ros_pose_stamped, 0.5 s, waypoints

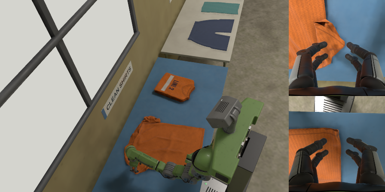R 203 92 881, 0 0 -100, -26 97 0, 50, tips 18 -33 146, 18 33 147, -18 33 147, -18 -33 147. L 593 257 903, 0 0 -100, -26 97 0, 49, tips 18 33 147, 18 -33 146, -18 -33 146, -18 32 147. Base. Camera -105 766 2710, 44 -48 -76, -83 -54 -13
right_pose: {position: {x: 0.2028, y: 0.0921, z: 0.8806}, orientation: {x: 0.131, y: -0.991, z: -0.002, w: 0.000}}
right_gripper: {position: 0.0497}
right_thumb: {thumb_x: 0.0184, thumb_y: -0.0328, thumb_z: 0.1464}
right_index: {index_x: 0.0184, index_y: 0.0329, index_z: 0.1467}
right_middle: {middle_x: -0.0184, middle_y: 0.0330, middle_z: 0.1465}
right_ring: {ring_x: -0.0184, ring_y: -0.0328, ring_z: 0.1465}
left_pose: {position: {x: 0.5931, y: 0.2572, z: 0.9031}, orientation: {x: 0.131, y: -0.991, z: -0.001, w: 0.001}}
left_gripper: {position: 0.0493}
left_thumb: {thumb_x: 0.0184, thumb_y: 0.0325, thumb_z: 0.1469}
left_index: {index_x: 0.0184, index_y: -0.0328, index_z: 0.1465}
left_middle: {middle_x: -0.0184, middle_y: -0.0327, middle_z: 0.1464}
left_ring: {ring_x: -0.0184, ring_y: 0.0324, ring_z: 0.1466}
base: {forward: 0.0000, left: 0.0000, turn_left: 0.000}

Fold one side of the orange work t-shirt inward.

right_pose: {position: {x: 0.2019, y: 0.0933, z: 0.8372}, orientation: {x: 0.131, y: -0.991, z: -0.002, w: 0.000}}
right_gripper: {position: 0.0502}
right_thumb: {thumb_x: 0.0184, thumb_y: -0.0331, thumb_z: 0.1464}
right_index: {index_x: 0.0184, index_y: 0.0333, index_z: 0.1468}
right_middle: {middle_x: -0.0184, middle_y: 0.0334, middle_z: 0.1468}
right_ring: {ring_x: -0.0184, ring_y: -0.0327, ring_z: 0.1468}
left_pose: {position: {x: 0.6011, y: 0.2635, z: 0.8369}, orientation: {x: 0.131, y: -0.991, z: -0.001, w: 0.000}}
left_gripper: {position: 0.0496}
left_thumb: {thumb_x: 0.0184, thumb_y: 0.0328, thumb_z: 0.1470}
left_index: {index_x: 0.0184, index_y: -0.0332, index_z: 0.1465}
left_middle: {middle_x: -0.0184, middle_y: -0.0331, middle_z: 0.1465}
left_ring: {ring_x: -0.0184, ring_y: 0.0328, ring_z: 0.1467}
base: {forward: 0.0001, left: -0.0002, turn_left: 0.000}
